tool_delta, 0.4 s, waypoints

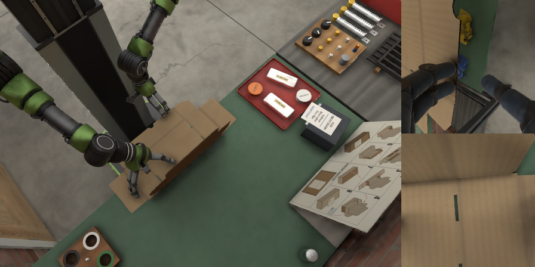R -199 977 240, 31 88 -36, -73 -3 -68, 126, tips 0 -84 140, 12 80 142, -12 86 140. L -186 986 503, 45 76 -46, -52 64 56, 27, tips 0 23 145, 12 -22 147, -12 -22 146. Base. Camera 989, -4 92 38, 100 4 0

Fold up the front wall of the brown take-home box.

R494501504500499500500t500501500i500503499m500497502 L502499501499501500501t500500500i500500500m500500500 B500500500
